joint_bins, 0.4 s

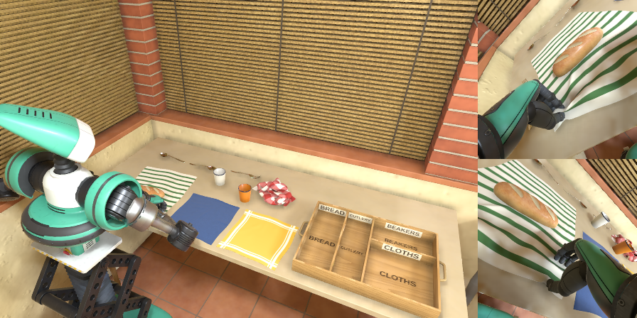R joints 34 33 -71 122 3 -90 75, 370 -29 815, 0 0 -100, 100 -3 0, 44, tips 15 16 124, 21 75 125, 4 75 125, -12 74 122, -28 74 109. L joints -7 58 -23 133 14 -64 54, 368 220 815, 1 0 -100, -100 2 -1, 0, tips 15 -35 124, 22 -49 125, 4 -49 125, -13 -47 122, -28 -49 109. Torso joints 283. Base. Camera -555 -961 1915, 76 37 -54, 44 -90 -1

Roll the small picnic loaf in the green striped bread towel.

128 128 128 128 128 128 128 83 128 132 128 128 124 128 128 123 128 128 122 128 128 123 128 128 128 128 128 128 128 128 1 128 128 128 128 128 128 128 128 128 128 128 128 128 128 128 128 128 128 128
